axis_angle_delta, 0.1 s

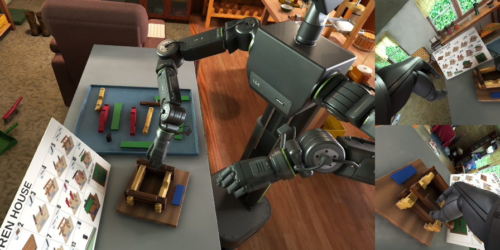R 534 -63 96, 14 -15 -98, 71 70 0, 7, tips 12 27 105, 13 55 105, 5 37 55, -8 35 48, -18 35 43. L 510 224 374, 19 -21 -96, -91 32 -25, 18, tips 13 -18 104, 13 -61 105, 5 -37 62, -8 -34 56, -18 -33 50. Base. Camera 792 385 861, -44 -53 -72, -83 55 11

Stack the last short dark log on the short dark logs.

right position: -0.2 -0.3 -0.8; rotation: 0.56 -0.83 0.00 0.9; gripper: 0.0; thumb: 0.1 0.8 -0.2; index: 0.1 -0.8 -0.2; middle: 0.0 0.0 0.0; ring: 0.0 0.0 0.0; little: 0.0 0.0 0.0
left position: -0.1 0.0 0.0; rotation: -0.99 0.12 0.00 0.1; gripper: 1.8; thumb: 0.0 -0.1 0.0; index: -0.1 0.0 0.0; middle: 0.0 0.0 0.0; ring: 0.0 0.0 0.0; little: 0.0 0.0 0.0
base: 0.0 0.0 0.0
